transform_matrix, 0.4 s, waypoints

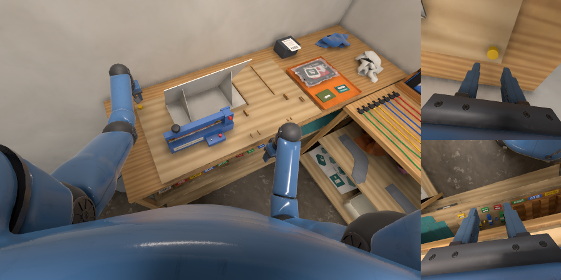R 426 -246 857, 0 0 -100, -41 91 0, 45. L 684 451 890, 22 13 -97, -51 86 0, 40. Base. Camera 94 6 1619, 46 4 -89, 9 -100 0
right matrix: -0.910 -0.415 0.001 0.426 -0.415 0.910 -0.003 -0.246 0.000 -0.003 -1.000 0.857; gripper: 0.045
left matrix: -0.833 -0.506 0.224 0.684 -0.488 0.863 0.132 0.451 -0.260 0.000 -0.966 0.890; gripper: 0.040
base: 0.000 0.000 0.000

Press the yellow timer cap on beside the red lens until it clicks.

right matrix: -0.910 -0.415 0.002 0.426 -0.415 0.910 -0.003 -0.246 -0.001 -0.004 -1.000 0.837
left matrix: -0.833 -0.506 0.225 0.684 -0.488 0.863 0.132 0.450 -0.261 0.000 -0.965 0.870
